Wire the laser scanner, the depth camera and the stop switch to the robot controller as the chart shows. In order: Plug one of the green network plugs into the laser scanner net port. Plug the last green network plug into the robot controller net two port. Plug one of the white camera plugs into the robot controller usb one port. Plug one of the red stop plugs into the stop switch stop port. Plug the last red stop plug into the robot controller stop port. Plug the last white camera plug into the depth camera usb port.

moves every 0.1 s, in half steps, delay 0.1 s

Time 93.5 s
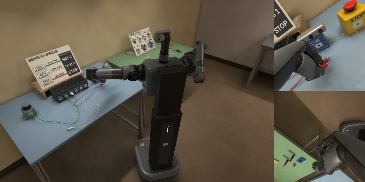C537 R629710692418527550517596476026t517525624i525568625m506568625r487541566e640719600 L416749632508600502584495445006t517466623i524443624m506443624r487460560e419667533

Lr500499499
L500500500
hold
L504496505500494496500r500499499e499496507
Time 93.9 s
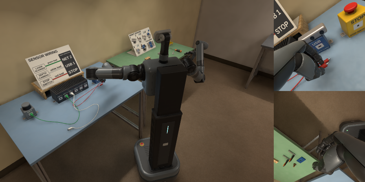C537 R629710692418527550517596476026t517525624i525568625m506568625r487541566e640719600 L415748632508600502584495446006t517466623i524443625m506443624r487459558e419666532

L508492507502486490500
L513488514502478486500
L519490518502472481500r500499499
L523490520502470479500
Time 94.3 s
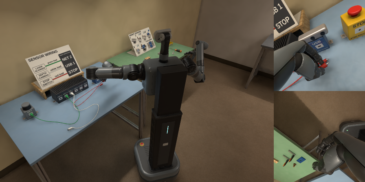C537 R629710692418527550517596476026t517525624i525568625m506568625r487541566e640719599 L418746634516599505589488456006t517466623i524443625m506443624r487458557e418666534

L523494522502470479500
L523496522502470479500
L523496522502470479500
L525498521502468479500
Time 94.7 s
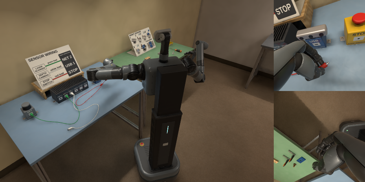C537 R629710692418527550517596476026t517525624i525568625m506568625r487541566e640719599 L423745639529595511594474477006t517466623i524443625m506443624r486457556e418672538

L524500520502468479500
L524500520503470479500
L525500521503470479500
L523502522502470479500
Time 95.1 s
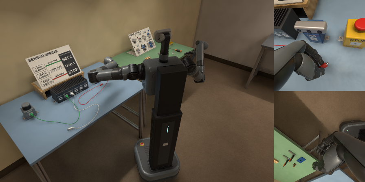C537 R629710692418527550517596476026t517525624i525568625m506568625r487541566e640719599 L429744644540589521591459498006t517466623i524443625m506443624r486457556e419678543

L523502522502470479500
L525502521502470479500
L524504520501468478500
L523504520503468479500
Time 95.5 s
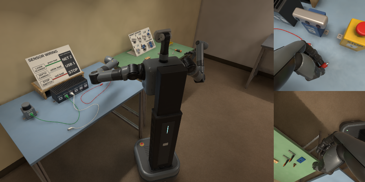C537 R629710692418527550517596476026t517525624i525568625m506568625r487541566e640719599 L435745649548582532582445518006t517466623i524443625m506443624r486457556e420684547

L521504521503470479500
L523506520503470479500
L521506521502470479500e504518514
L520510519502470479500t503484495m500510495e504516514
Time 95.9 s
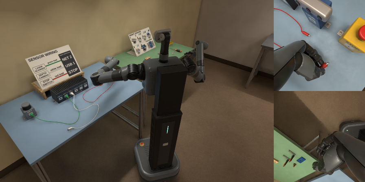C537 R629710692418527550517596476026t517525624i525568625m506568625r487541566e640719599 L440745654551573546566433534006t517466623i524443625m506443624r486457556e421689550

L518510520502470479500
L512508517503476483500
L505508511501482488500
hold
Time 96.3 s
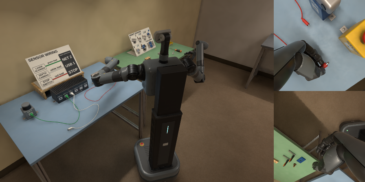C537 R629710692418527550517596476026t517525624i525568625m506568625r487541566e640719600 L443747659551565557548424544006t518466623i524443625m506444624r486457556e423693552

L501500502501498497500
hold
L499500498500500500500
hold
hold
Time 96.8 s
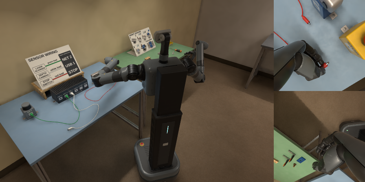C537 R629710692418527550517596476026t517525624i525568625m506568625r487541566e640719600 L443747659550564558546423545006t518466623i524443625m506444624r486457556e423694552

hold
L497500499
hold
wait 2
L496504506
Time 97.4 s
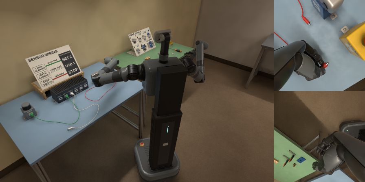C537 R629710692418527550517596476026t517525624i525568625m506568625r487541566e640719600 L443747659550564558546423545006t518466623i524443625m506444624r486457556e423694552

L491508513t501483494
L483512521501500502500
L477514526502500504500
L473514528503500503500
